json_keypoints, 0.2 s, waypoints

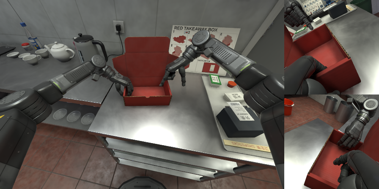R 570 -151 909, -26 0 -97, -2 100 0, 71, tips 15 -12 123, 16 104 124, 6 44 74, -10 40 66, -21 39 60. L 569 93 822, -20 -14 -97, -3 99 -13, 6, tips 16 -34 124, 21 -55 125, 5 -55 125, -13 -58 121, -27 -58 109. Base. Head 0 38. Camera 156 0 1274, 68 1 -73, 1 -100 0
{"right": {"points": [601.3, -150.2, 1025.4, 570.9, -196.1, 909.4, 569.4, -105.0, 909.6], "thumb": [14.9, -12.0, 122.8], "index": [15.5, 104.5, 124.2], "middle": [6.0, 43.8, 74.1], "ring": [-9.8, 40.3, 66.3], "little": [-21.3, 38.8, 59.5]}, "left": {"points": [593.6, 109.8, 938.7, 569.2, 106.0, 820.6, 569.8, 80.6, 824.1], "thumb": [16.3, -34.3, 123.8], "index": [20.6, -55.0, 125.2], "middle": [4.6, -55.0, 124.7], "ring": [-12.5, -57.9, 120.8], "little": [-27.1, -58.1, 108.9]}, "base": [0.0, 0.0, 0.000], "head": [0.006, 0.665]}

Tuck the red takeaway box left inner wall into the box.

{"right": {"points": [601.3, -150.3, 1025.0, 570.9, -196.2, 909.1, 569.4, -104.9, 909.2], "thumb": [15.0, -12.0, 123.5], "index": [15.6, 106.1, 123.3], "middle": [6.0, 43.1, 74.8], "ring": [-9.9, 40.4, 65.9], "little": [-20.9, 38.8, 60.1]}, "left": {"points": [593.2, 110.6, 938.5, 568.7, 106.1, 820.5, 569.4, 82.0, 823.8], "index": [20.6, -55.1, 125.2], "ring": [-12.5, -58.0, 120.8], "little": [-27.0, -58.0, 108.9]}}
